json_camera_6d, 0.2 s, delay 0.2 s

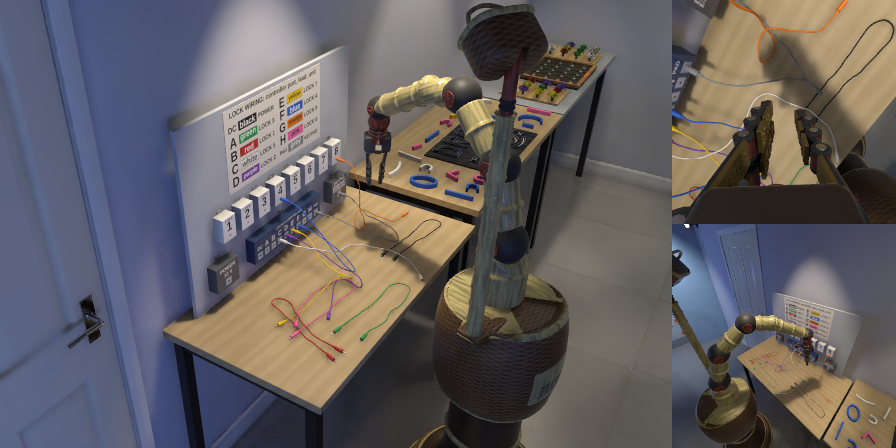R 139 -164 2447, -2 80 60, 100 1 3, 25. Base. Camera 1453, 1 -84 -54
{"arm": {"position": [0.139, -0.164, 2.447], "rotation": [-0.020, -0.599, 0.800, 1.000, 0.007, 0.030], "gripper": 0.025}, "base": [0.000, 0.000, 0.000]}

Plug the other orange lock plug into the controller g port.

{"arm": {"position": [0.197, -0.160, 2.544], "rotation": [0.282, -0.586, 0.760, 0.959, 0.160, -0.232], "gripper": 0.025}, "base": [0.000, 0.000, 0.000]}
